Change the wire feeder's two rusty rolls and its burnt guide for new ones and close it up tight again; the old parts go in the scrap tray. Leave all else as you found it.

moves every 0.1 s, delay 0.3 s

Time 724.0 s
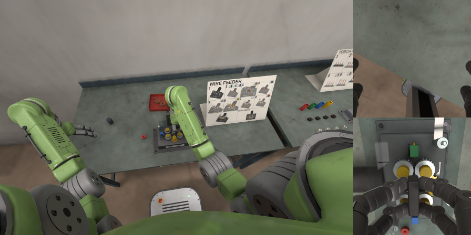C558 R494671341501600501516500401008t518490646i518514646m482514646r482490646e530629276 L377657312500600500579500561126t518574647i518426647m482426647r482574647e428615257 E492558

hold
hold
R501499499
hold
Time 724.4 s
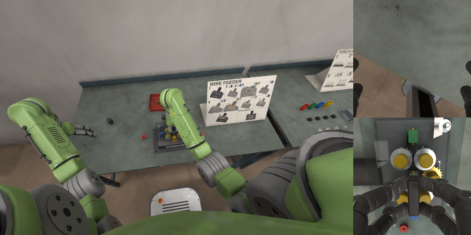C558 R491673340501600501516501401008t518490646i518514646m482514646r482490646e529630276 L377657312500600500579500561126t518574647i518426647m482426647r482574647e428615257 E492558

hold
R502498499 L501496499
R502499499
R502500499
R502501499
hold
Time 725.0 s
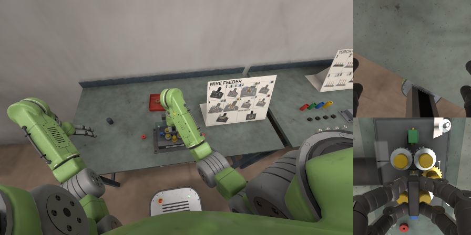C558 R491672340500600501516501401008t518490646i518514646m482514646r482490646e529630276 L377656312500600500579500561126t518574647i518426647m482426647r482574647e428614257 E492558

R502500499
hold
hold
hold
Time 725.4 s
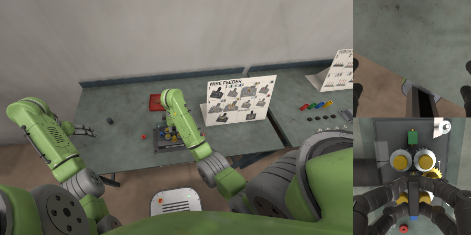C558 R491673340500600501516501401008t518490646i518514646m482514646r482490646e529631276 L377656312500600500579500561126t518574647i518426647m482426647r482574647e427614257 E492558

hold
hold
R501501499
hold
R502500499
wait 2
Rt500521489i500470483r500527485
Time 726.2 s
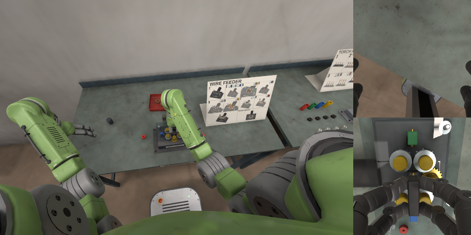C558 R491674340500600501516501401008t518490646i518514646m482514646r482490646e529631276 L377656312500600500579500561126t518574647i518426647m482426647r482574647e427614257 E492558

R501500499
hold
R501500500
R501501500
hold
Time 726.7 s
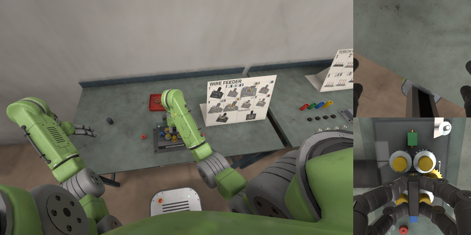C558 R491674340500600501516501401008t518490646i518514645m482514646r482490646e529631276 L377656312500600500579500561126t518574647i518426647m482426647r482574647e427614257 E492558

R502500499
R502500499
R501501499
R501501499
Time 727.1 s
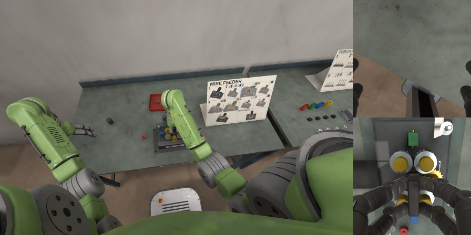C558 R491675341500600501516501401008t518490646i518514646m482514646r482490646e529631276 L377656312500600500579500561126t518574647i518426647m482426647r482574647e427614257 E492558

R501501499
R502501500
R502501499
R502501499
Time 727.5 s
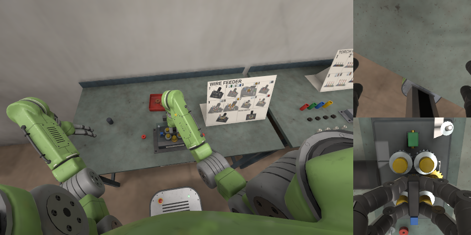C558 R492675341500600501516501401008t518490646i518514645m482514646r482490646e530632276 L377656312500600500579500561126t518574647i518426647m482426647r482574647e428614257 E492558

R502501499
R502501499
R501501499
R501501499
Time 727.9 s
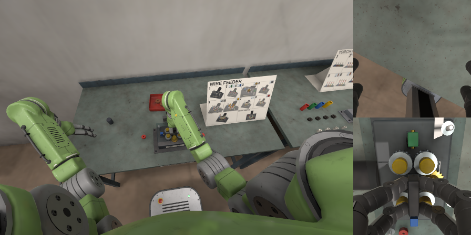C558 R492676341500600501516501401008t518490646i518514646m482513646r482490646e530632276 L377656312500600500579500561126t518574647i518426647m482426647r482574647e428614257 E492558

R501501498
R501501498
R502501498
R501499499
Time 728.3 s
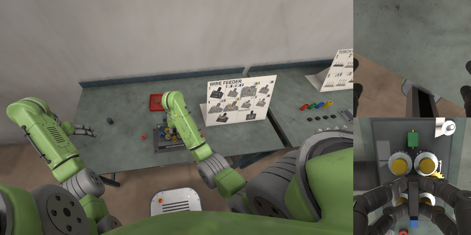C558 R492677341500600501516501401008t518490646i518514645m482513646r482490646e530632275 L377656312500600500579500561126t518574647i518426647m482426647r482574647e428614257 E492558

R501498499
hold
R502498499
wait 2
R502498499
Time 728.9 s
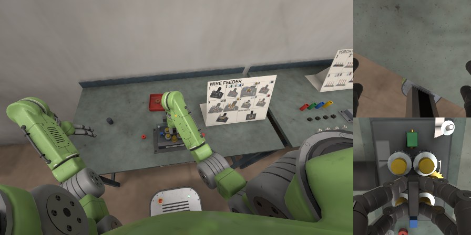C558 R492677340501600501516501401008t518490646i518514645m482513646r482490646e530632275 L377656312500600500579500561126t518574647i518426647m482426647r482574647e428614257 E492558

R502499499
hold
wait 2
Rt500511495i500484493m500484493r500514494
Rt501500500i500499500m500499500r500501500
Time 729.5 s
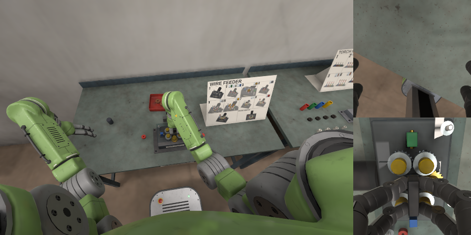C558 R492677340500600501516501401008t518490646i518514645m482513646r482490646e530632275 L377656312500600500579500561126t518574647i518426647m482426647r482574647e428614257 E492558

Rt500499500i500501500m500501500r500499500
Rt500499500i500501500m500501500r500499500
Rt500499499i500501499m500501499r500499499
Rt500498499i500502499m500502499r500498499
Rt500490500i500509500m500509500r500490500
Rt500488501i500512501m500511501r500488501
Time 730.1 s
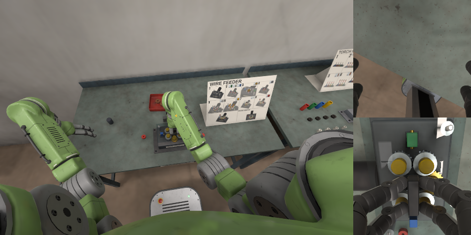C558 R492677340500600501516501401012t518488646i518516646m482516646r482487647e530632275 L377656312500600500579500561126t518574647i518426647m482426647r482574647e428614257 E492558

Ri500508501m500508501
Ri500503500m500503500
Rt500498500
Ri500499500
